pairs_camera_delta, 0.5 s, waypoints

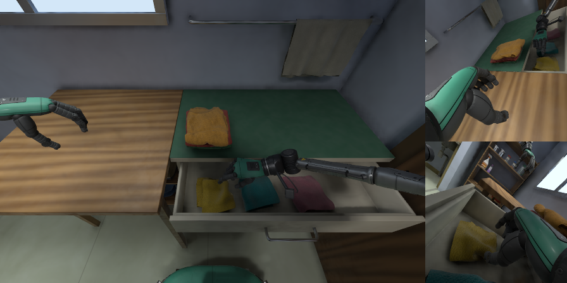R 60 154 615, -50 58 65, -87 -32 -38, 37, tips 15 11 124, 15 83 126, 7 43 74, -10 40 66, -21 39 60. L -376 -15 444, 26 63 73, -73 62 -28, 60, tips 15 -9 125, 21 -84 125, 4 -84 125, -13 -84 121, -28 -87 109. Base. Head 0 41. Camera 1286, 0 -66 -75

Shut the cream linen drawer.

R: position x=+38 y=-26 z=-91 rotation rx=+1.9 ry=+4.6 rz=+19.7 grip=+1 thumb thumb_x=+0 thumb_y=+0 thumb_z=+0 index index_x=+0 index_y=-1 index_z=+0 middle middle_x=+0 middle_y=+0 middle_z=+0 ring ring_x=+0 ring_y=+0 ring_z=+0 little little_x=+1 little_y=+0 little_z=-1 | L: position x=+0 y=+0 z=+0 grip=+1 thumb thumb_x=+0 thumb_y=-1 thumb_z=+0 index index_x=+0 index_y=+0 index_z=+0 middle middle_x=+0 middle_y=+0 middle_z=+0 ring ring_x=+0 ring_y=+0 ring_z=+0 little little_x=+0 little_y=+1 little_z=+0 | base forward=+0 left=+0 turn_left=+0.0 | head pan=-0.1 tilt=+0.0
